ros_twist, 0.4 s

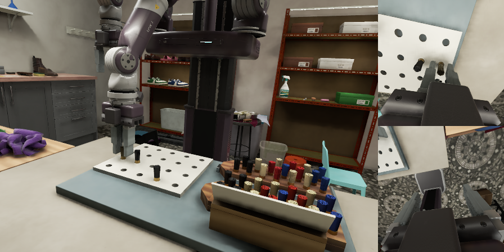R 318 -202 248, 0 0 -100, 0 -100 0, 94. L 485 -12 52, 1 0 -100, 1 -100 0, 25. Base. Camera 915 362 270, -88 -39 -25, -42 91 6

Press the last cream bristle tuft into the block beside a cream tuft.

right_twist: {linear: {x: 0.000, y: 0.000, z: 0.000}, angular: {x: 0.00, y: 0.00, z: 0.00}}
right_gripper: {position: 0.094}
left_twist: {linear: {x: 0.000, y: 0.001, z: -0.002}, angular: {x: -0.01, y: 0.01, z: 0.00}}
left_gripper: {position: 0.005}
cmd_vel: {linear: {x: 0.000, y: 0.000}, angular: {z: 0.000}}
